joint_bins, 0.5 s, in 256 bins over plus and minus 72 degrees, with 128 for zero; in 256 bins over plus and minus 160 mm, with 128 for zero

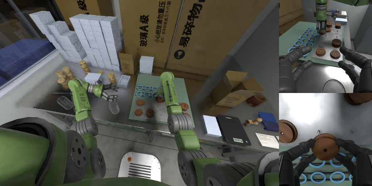R joints -9 16 47 38 45 -127 -36, 594 -114 836, -1 1 -100, 0 100 1, 42, tips 19 -29 146, 18 29 146, -18 29 146, -18 -29 146. L joints 35 -4 67 37 138 -159 69, 502 238 976, 16 -90 -40, -98 -18 0, 58, tips 18 37 146, 18 -37 146, -18 -37 146, -18 38 147. Torso joints 683. Base. Camera 108 11 1522, 61 8 -79, 13 -99 0

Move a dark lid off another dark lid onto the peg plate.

131 132 125 126 127 130 124 54 128 128 128 128 128 128 128 128 128 128 128 128 128 128 128 128 128 128 128 119 128 128 128 128 128 128 128 128 128 128 128 128 128 128 128 128
